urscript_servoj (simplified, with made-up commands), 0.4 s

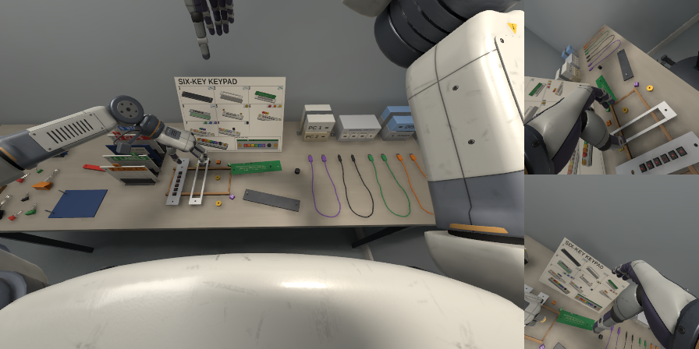R joints 112 -1 -79 72 -107 96 -109, 568 113 461, 0 0 -100, 100 0 0, 96, tips 15 -12 123, 21 106 124, 4 106 125, -13 107 122, -28 104 102. L joints 74 64 -87 100 115 -61 -65, 482 249 135, 0 0 -100, -1 100 0, 67, tips 15 -6 124, 24 -88 125, 6 -88 125, -10 -40 67, -22 -39 60. Torso joints 731. Base. Head 0 58. Camera 119 0 628, 53 0 -85, 0 -100 0
right: servoj([1.9607, -0.0212, -1.3874, 1.2614, -1.8730, 1.6669, -1.8974])
right: rq_move(0)
right: set_thumb([0.015, -0.012, 0.123])
right: set_index([0.021, 0.106, 0.124])
right: set_middle([0.004, 0.106, 0.125])
right: set_ring([-0.013, 0.107, 0.122])
right: set_little([-0.028, 0.104, 0.102])
left: servoj([1.2927, 1.1236, -1.5144, 1.7412, 2.0054, -1.0584, -1.1418])
left: rq_move(77)
left: set_thumb([0.015, -0.006, 0.124])
left: set_index([0.024, -0.088, 0.125])
left: set_middle([0.006, -0.088, 0.125])
left: set_ring([-0.010, -0.040, 0.067])
left: set_little([-0.022, -0.039, 0.060])
set_torso([0.731])
set_base([0.000, 0.000, 0.0000])
set_head([0.0005, 1.0130])

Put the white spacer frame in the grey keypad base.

right: servoj([1.9599, -0.0201, -1.3877, 1.2641, -1.8734, 1.6667, -1.8958])
left: servoj([1.1792, 1.0706, -1.5634, 1.6509, 1.9931, -0.9433, -1.2534])
left: rq_move(122)
left: set_thumb([0.015, -0.012, 0.124])
left: set_index([0.024, -0.082, 0.125])
left: set_middle([0.006, -0.084, 0.125])
left: set_ring([-0.010, -0.040, 0.065])
left: set_little([-0.021, -0.039, 0.060])
set_base([0.000, 0.000, 0.0003])
set_head([0.0022, 1.0129])
